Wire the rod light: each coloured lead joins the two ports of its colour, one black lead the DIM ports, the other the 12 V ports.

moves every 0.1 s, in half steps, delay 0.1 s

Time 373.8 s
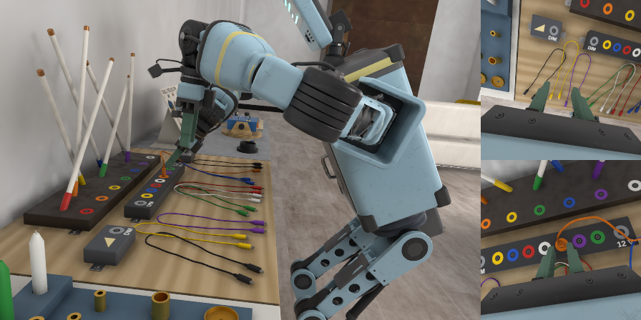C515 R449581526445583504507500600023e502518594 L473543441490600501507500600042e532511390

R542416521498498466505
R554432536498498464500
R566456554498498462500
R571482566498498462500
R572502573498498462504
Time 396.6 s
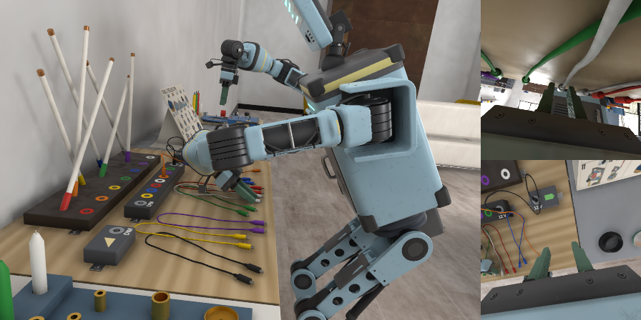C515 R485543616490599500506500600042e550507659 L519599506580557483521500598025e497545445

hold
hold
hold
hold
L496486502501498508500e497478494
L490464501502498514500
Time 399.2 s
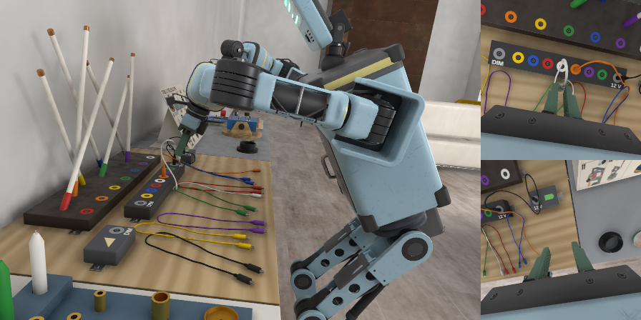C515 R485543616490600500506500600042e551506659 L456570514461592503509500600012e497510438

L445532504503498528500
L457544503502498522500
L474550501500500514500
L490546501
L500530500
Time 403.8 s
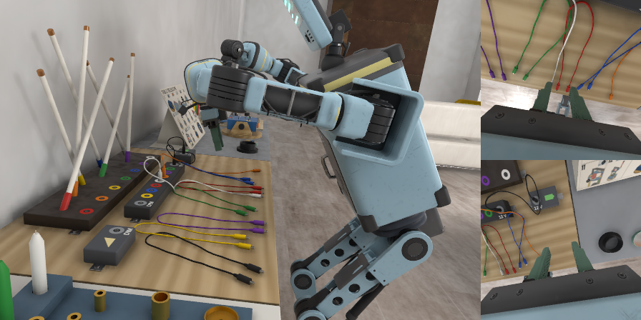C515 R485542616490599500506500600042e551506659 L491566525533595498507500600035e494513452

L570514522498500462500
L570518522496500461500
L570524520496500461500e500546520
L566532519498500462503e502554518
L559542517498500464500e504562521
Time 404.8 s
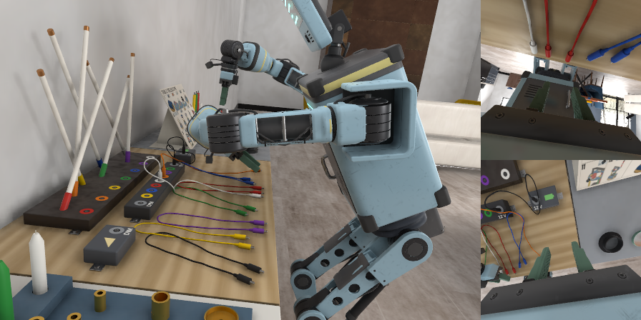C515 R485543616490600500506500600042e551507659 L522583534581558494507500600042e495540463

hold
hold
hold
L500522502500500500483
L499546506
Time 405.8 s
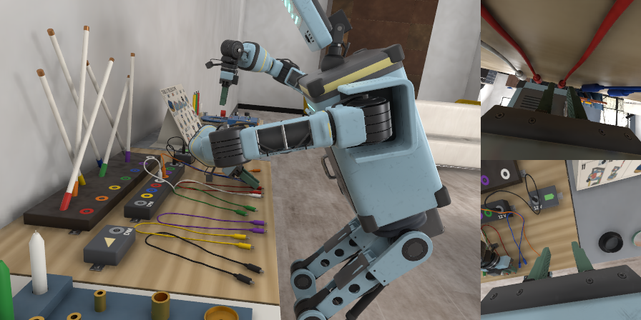C515 R485543616490600500506500600042e551507659 L522598535582557494507500600025e497549466

hold
L500506500500498502475
hold
hold
hold
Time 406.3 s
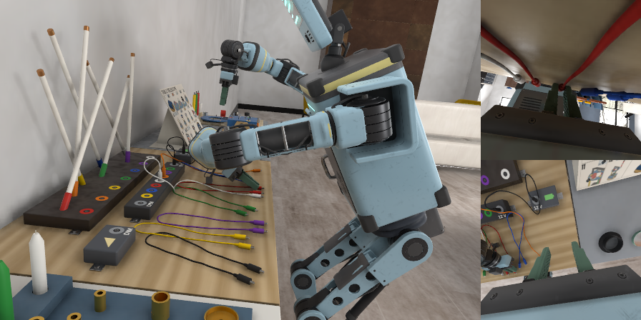C515 R485543616490600500506500600042e551507659 L522599535582557495506500600012e498550466

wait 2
L496484498499500508500e492476495
L492458495500500516500e485452486
L488434497501500524500
L485426494503500530500
L477422489502500532500
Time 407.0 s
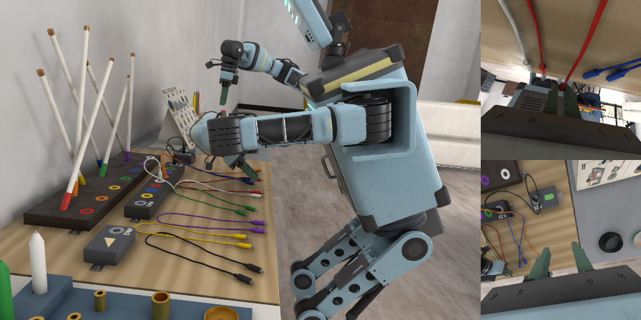C515 R485543616490600500506500600042e551506659 L521589534573568495506500600012e495541463

L468426482502500534500
L455436475502500536500
L445448468502500536500e502426464
L436462461502502536500
L428474456502502538500
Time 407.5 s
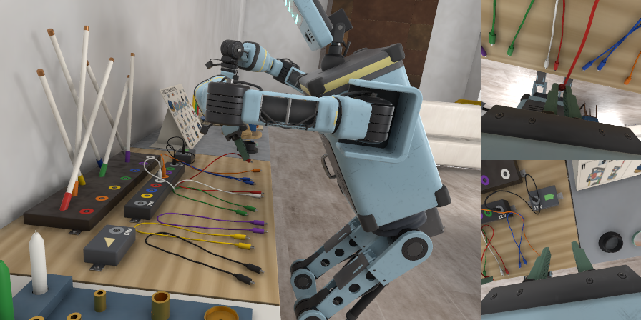C515 R485542616490600500506500600042e551506659 L509571528546589497506500600012e494521454

L427484454502500538500
L427488454502500538500
L427490454502500538500
L425492455502500538500
L422494459502500538500e515478459
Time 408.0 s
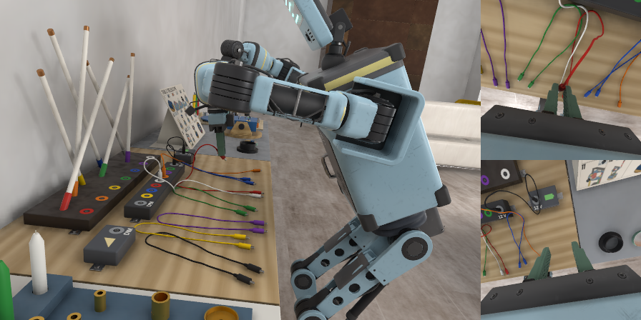C515 R485543616490600500506500600042e551506659 L489567515512599499507500600012e496511441

L420498463502500538500e514480465
L419502467502500538500
L416504475502500538500
L416510480502500538500
L415516484502500538500
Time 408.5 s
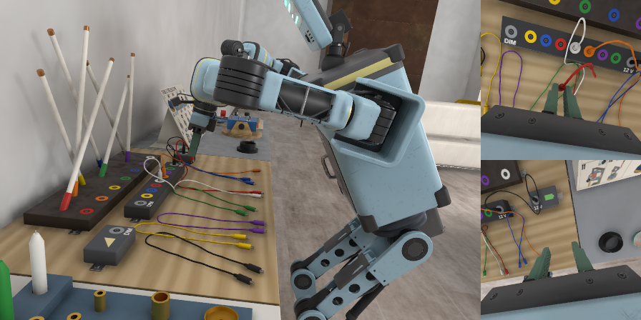C515 R485543616490599500506500600042e551506659 L466568507476597502507500600012e500508432

L419522489504500539500e501510492
L422528491504500537500
L436540493503500530500
L454552497502500522500
L474556499501500512500
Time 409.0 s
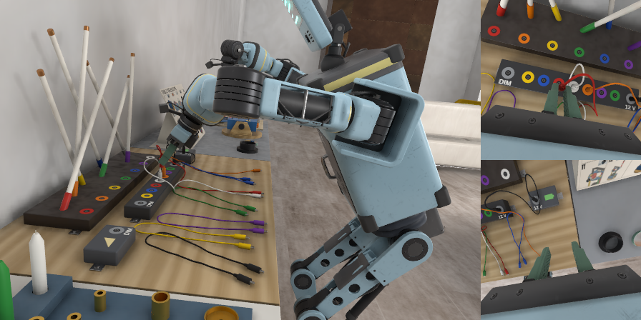C515 R485543616490600500506500600042e551507659 L446576504447585504507500600012e499513430

L490548501
L500530500
L502512500
hold
L500502500500500500500
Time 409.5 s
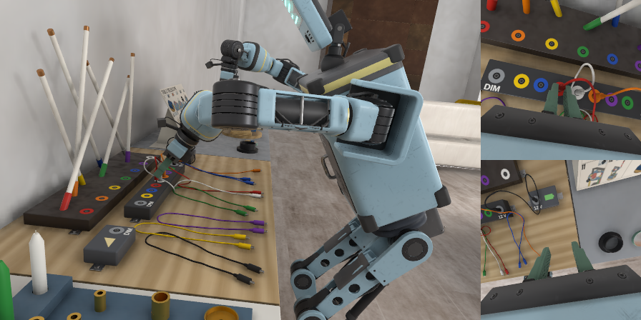C515 R485543616490600500506500600042e551507659 L444584504444583504507500600012e498519431

hold
hold
L500510502500500502500
L500520502
L498524500500500502500e497510506
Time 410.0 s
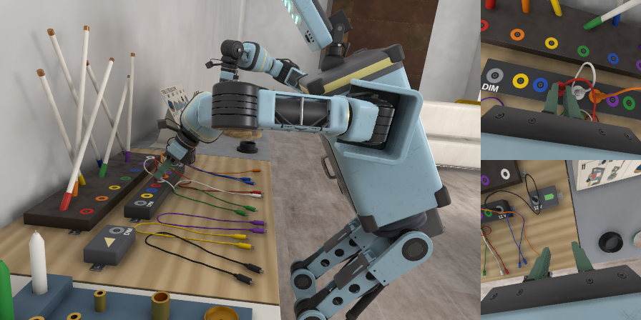C515 R485543616490600500506500600042e551507659 L444586504443582504507500600012e498520431

L498524500e500506502
L498528500e500512502
L498534500e497516506
L498534500
L500524500
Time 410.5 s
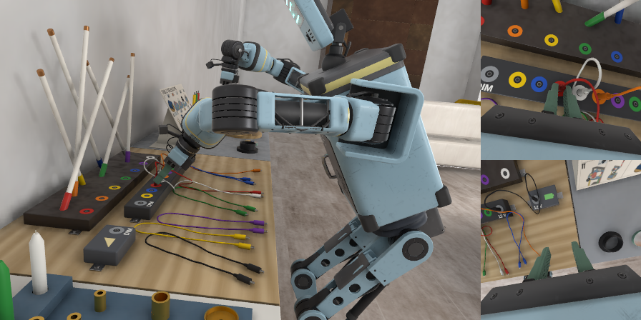C515 R485543616490600500506500600042e551506659 L444589504441581504506500600012e498522432

L500512500
L500500500
L500498500
hold
hold
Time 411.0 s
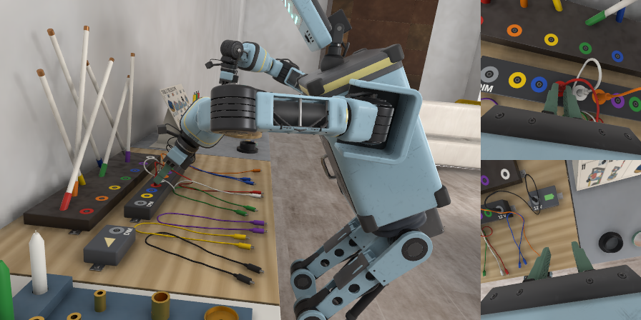C515 R485543616490600500506500600042e551507659 L444589504443582504507500600012e498522432

hold
L500498500500500500511
hold
hold
hold
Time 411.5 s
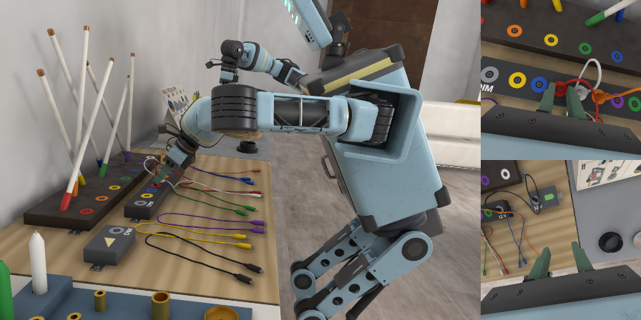C515 R485543616490600500506500600042e551506659 L444589504443582504507500600023e498522432

L502496498
L510476499
L520454498
L527440497499500490500e507458491
L529434495498500478503e509450489
L531428493499500470500e509454491
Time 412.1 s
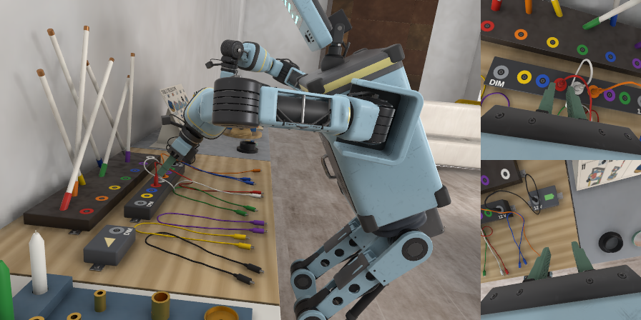C515 R485543616490600500506500600042e551506659 L448580503445583503507500600023e499516430

Re500500500 L536428486498500464503e511458493
L545436477496500461500
L556454468496500459500
L565474459498500462500
L568492453498500462504
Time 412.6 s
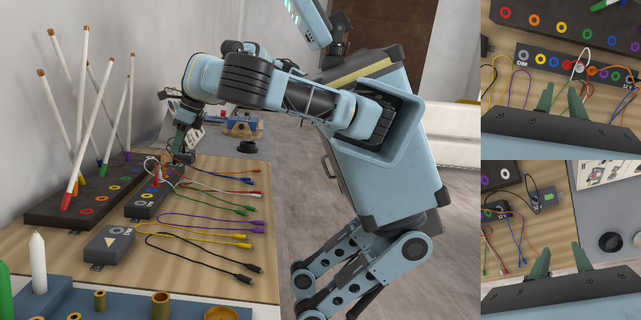C515 R485543616490600500506500600042e551506659 L459563498475597502507500600028e502506426

L570504451496500461500
L570512449496498459500e515506470
L568516449496498459500
L568516449496500461503
L568516451498500462500
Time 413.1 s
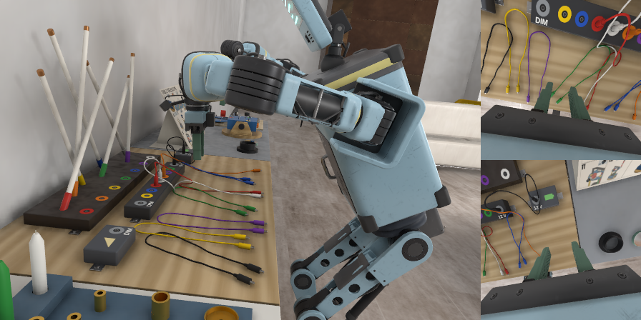C515 R485543616490600500506500600042e551507659 L478563485511599499507500600032e507508417

L568516451498500462500
L568514449496500461500
L568514449496500461504
L568514451496500459500e522520468
L568516451496500459500e521518472
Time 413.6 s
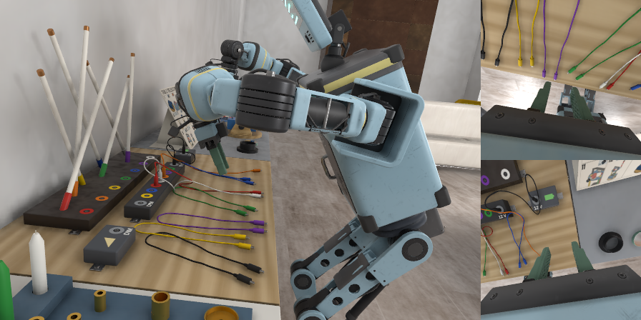C515 R485543616490600500506500600042e551507659 L496567471545589497507500600039e512515407

L566520453496500461500
L563530455498500462503
L557544458498500464500
L546550467498500466500
L533550477497500475500
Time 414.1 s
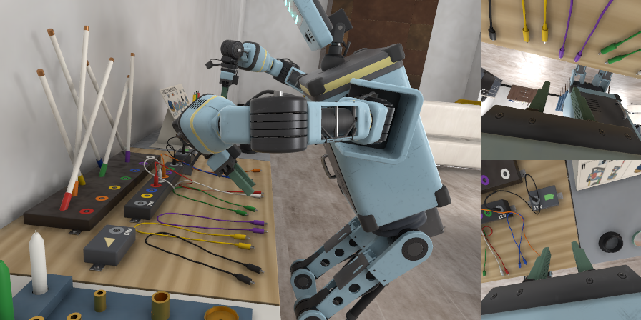C515 R485543616490600500506500600042e551506659 L514575459574567495507500600042e518523400

L520542486499500488500
L509526493
L502510498
hold
hold
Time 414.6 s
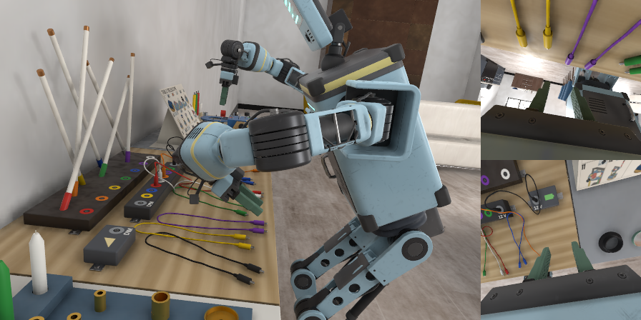C515 R485543616490600500506500600042e551506659 L519584455582557495506500600042e519529399

L500522504498500500483
L499546506e486514515
L499556506
L499554506
L500548504
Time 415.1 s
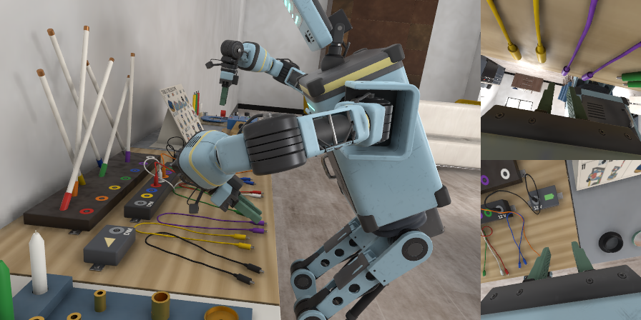C515 R485543616490600500506500600042e551506659 L519592456582557494506500600025e516531402

L500538500
L500520500
hold
L500508500500500502476
hold
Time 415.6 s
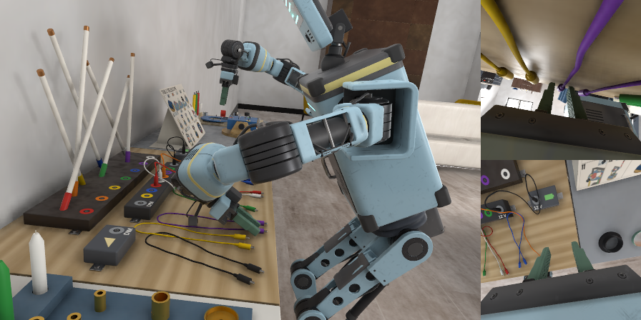C515 R485543616490599500506500600042e551506659 L519599457582557494507500600024e515535404

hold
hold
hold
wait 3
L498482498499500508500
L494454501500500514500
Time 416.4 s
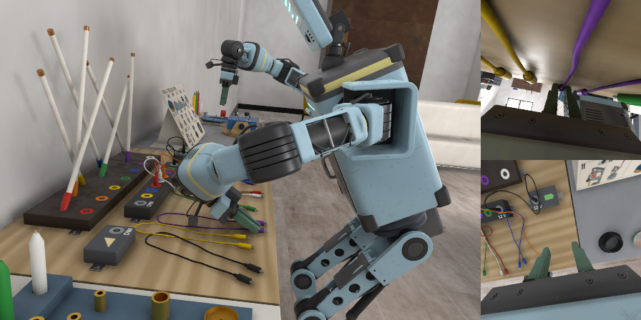C515 R485543616490600500506500600042e551506659 L519599457582557495507500600012e515535404

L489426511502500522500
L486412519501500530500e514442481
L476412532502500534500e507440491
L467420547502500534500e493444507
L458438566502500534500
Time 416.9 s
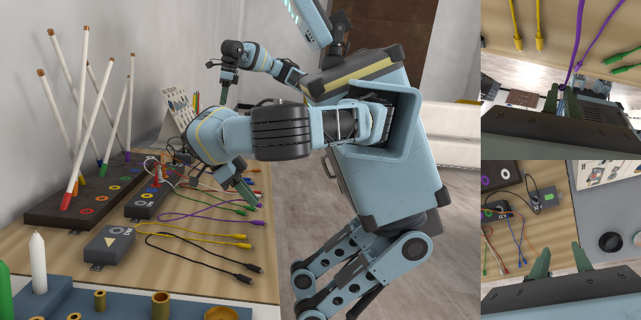C515 R485542616490600500506500600042e551506659 L515580461566575496507500600013e518523399

L449456581502500536500
L446476589504500537500
L443486592504500539500
L441492592504500539500e460472566
L441492594504500539500e462472570
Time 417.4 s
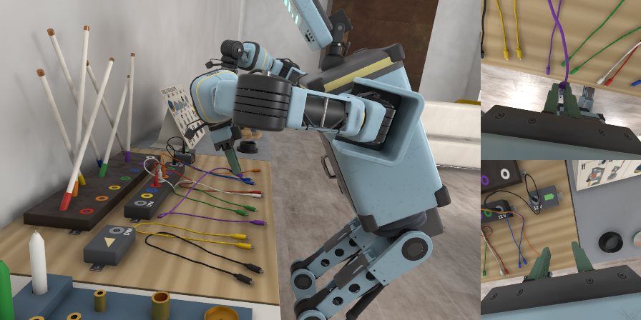C515 R485543616490600500506500600042e551506659 L502569483537593497507500600012e509513412

L441492594504500541500e465474575
L441492594504500541500e472470573
L439494592504500539500
L436494589504500539500
L428496583504500541500
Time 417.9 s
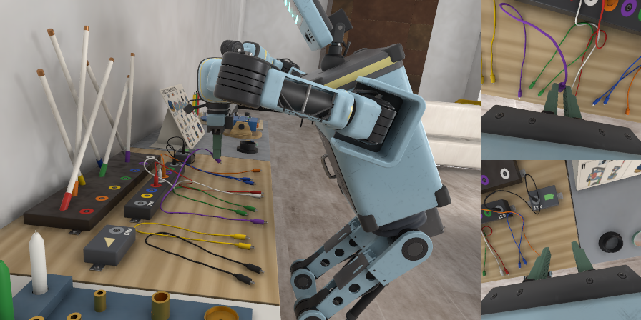C515 R485543616490600500506500600042e551506659 L486567508502600500507500600012e500506433

L421504576502500540500
L414510565502500538500e491494565
L407516556504500539500
L404520546504500541500
L407528538502500538500
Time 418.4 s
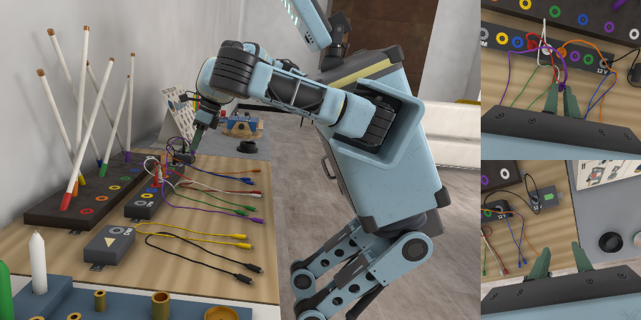C515 R485543616490600500506500600042e550507659 L465568528466594502507500600012e496504452

L422544530502500532500
Re500498500 L441556520501500524500e494534532
L467558508e496530522
L486552500500500504500e497526510
L496534496
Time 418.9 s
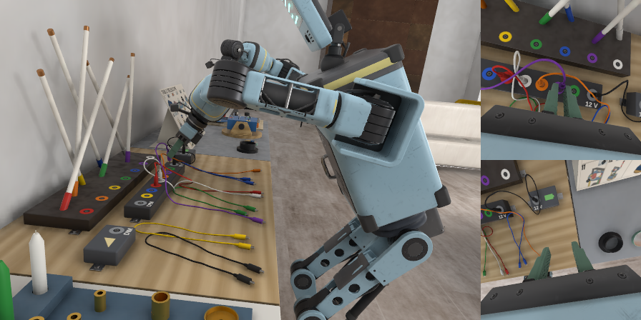C515 R485542616490599500506500600042e551506659 L447579536444583504507500600012e494512462

L498514496
hold
hold
hold
L500500500
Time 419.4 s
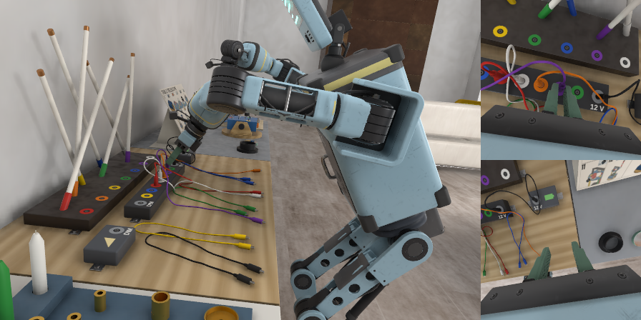C515 R485543616490600500506500600042e551507659 L446584536444583504507500600012e494515462

hold
hold
L500502500502500504500
L500504500501500508500
L498504500501500512500
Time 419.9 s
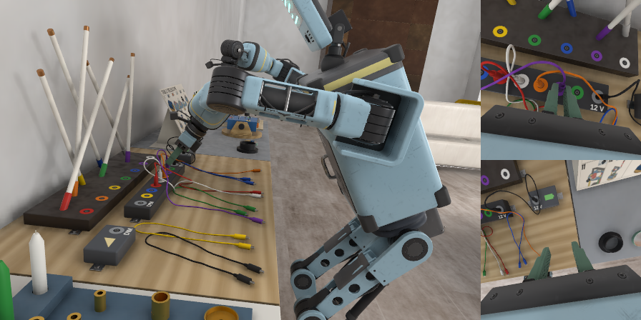C515 R485543616490600500506500600042e551507659 L446584536442581504507500600012e494515462

L498504500501500512500
L500506500501500510500
L500508500501500510500
L500514500
L500520500
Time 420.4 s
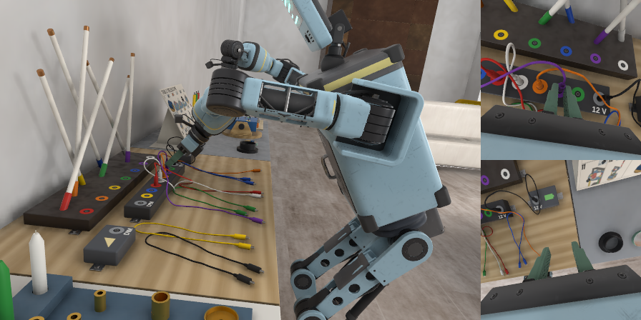C515 R485543616490600500506500600042e551507659 L446586536434575505507500600012e494516463

L500516500
hold
hold
L498516500
L498522500
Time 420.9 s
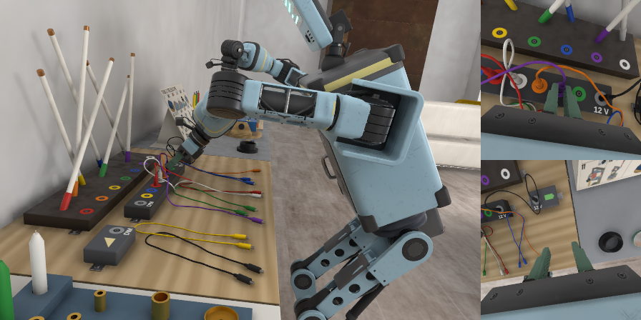C515 R485543616490599500506500600042e551507659 L446587536434575505506499600012e494518463

L498524500
L498524500
hold
hold
L498512500e500498502
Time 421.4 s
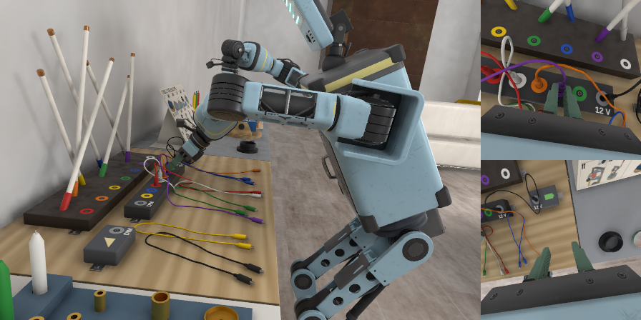C515 R485542616490599500506500600042e551507659 L446589536432574505506499600012e494519463

L498500500e500492500
L498498500e500494498
Le502494502
hold
hold
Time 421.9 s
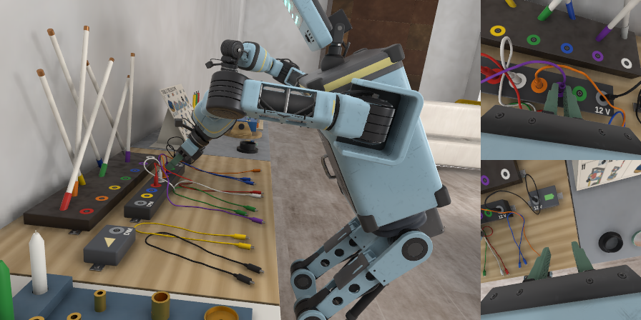C515 R485542616490599500506500600042e551506659 L446588536435575505507499600012e494517463

L500498500500500502511
hold
hold
hold
L502496500
L510478499
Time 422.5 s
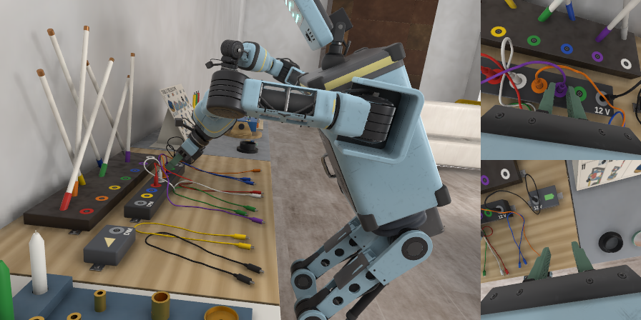C515 R485543616490600500506500600042e551506659 L446588536434575505507500600023e494517463

L520458498500500498500
L529440495499502490500
R500500500 L533430490498506480503
Re502500500 L536422484497508472500e510446465
L537422476496508467503e512450465
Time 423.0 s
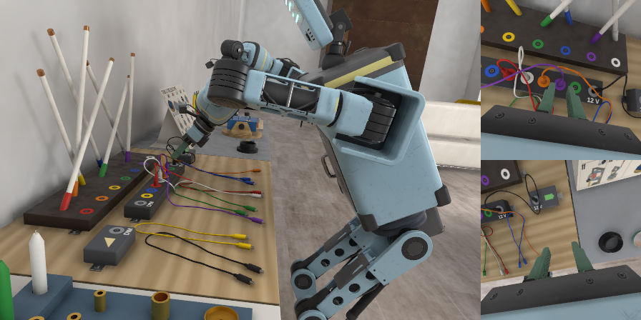C515 R485543616490600500506500600042e551506659 L452576535440580506509500600025e495509459

L545436461496510465500e513460453
L551452443494510463500e513476439
L552474429494510463500e513488435
L553490423494510463503e514500433
L553500421492508463500e514510433
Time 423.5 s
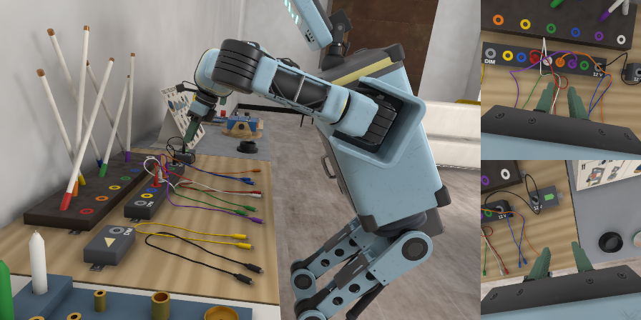C515 R485543616490600500506500600042e551506659 L464560522468595506518500598028e498500444

L553506419492508463500e515510439
L553508419490510463500
L551508419490510463503
L551508419490510465500
L553508419488510464500
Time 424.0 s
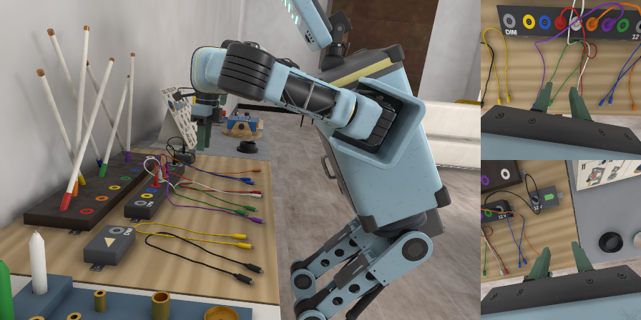C515 R485543616490600500506500600042e551506659 L478561501501600500527500596034e502503428

L553508419488508464500
L553508419488508464503
L551508419488510464500e518510466
L551506421486510464500
L551506421486510466500
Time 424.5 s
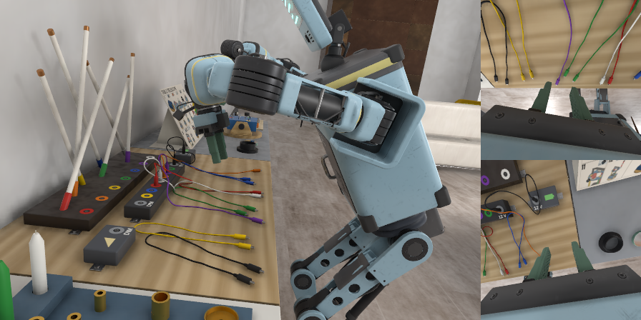C515 R485543616490600500506500600042e551506659 L493563479532594488536500593037e508507416

L551506421486510466504e521494472
L551506419484510466500e523474478
L551504421483510468500e523482476
L551504423483510470500e521490478
L548504427485508472500e521494478
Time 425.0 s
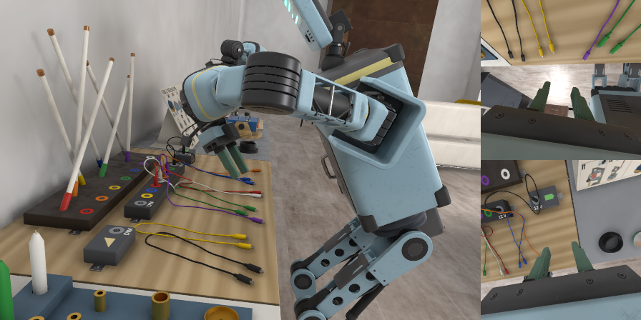C515 R485543616490600500506500600042e551506659 L507564457558577472544500590041e514506408

L539504440490506481500e521504476
L529502457495504489500e521506476
L515500477
L503500492498500500500
hold
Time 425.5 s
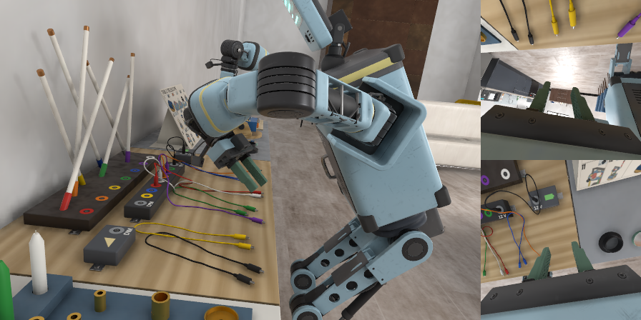C515 R485543616490600500506500600042e551506659 L516565443567565463548500588041e519506402

hold
hold
B500504500
B500510500
B500517500
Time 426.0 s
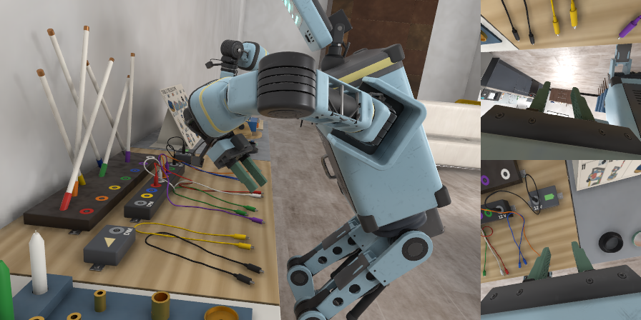C515 R485543616490600500506500600042e551506658 L516565443567564463548500588041e519506401

L500502496 B500523500
B500529500
B501532500
B501533500
B501532500
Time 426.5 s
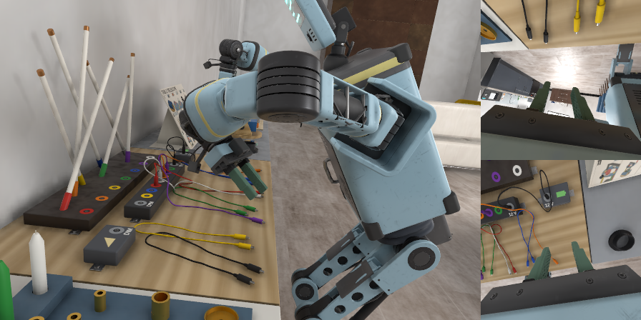C515 R484543602490600500506500600042e550506645 L515565429567564463548500588041e518506388

B500530500
B500527500
B500522500
B500516500
B500509500
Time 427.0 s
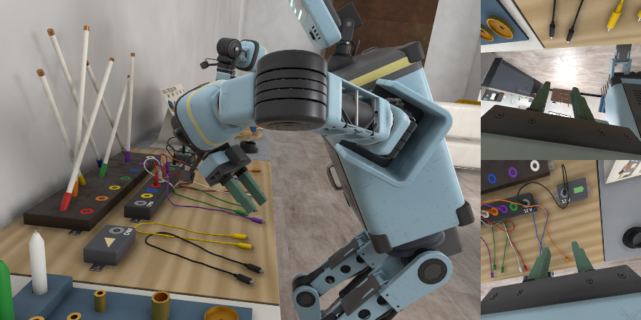C515 R482542586490600501506500600042e549506629 L514565413567565463548500588041e517506372

hold
hold
hold
hold
hold
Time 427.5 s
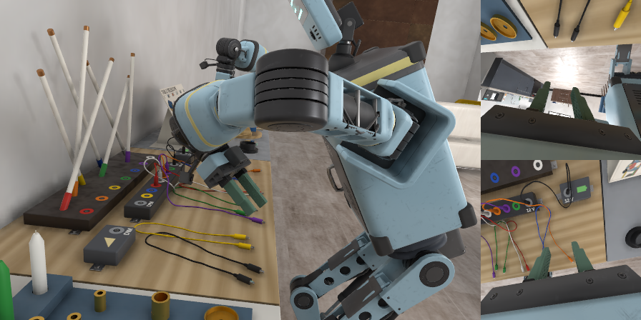C515 R482543585490600500506500600042e548506627 L514565412567564463548500588041e517506370

L500522502500500500503
L502544504
L502564504
L499572506
L499564506
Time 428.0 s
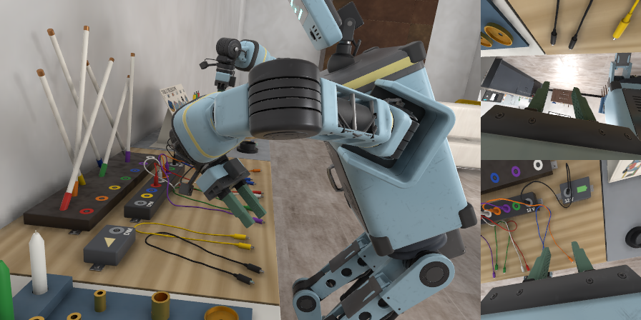C515 R482543584490600500506500600042e548506627 L514574412567564463548500588044e514510371

L502546504e487516511
L502524502
L500508500
L500502500
hold
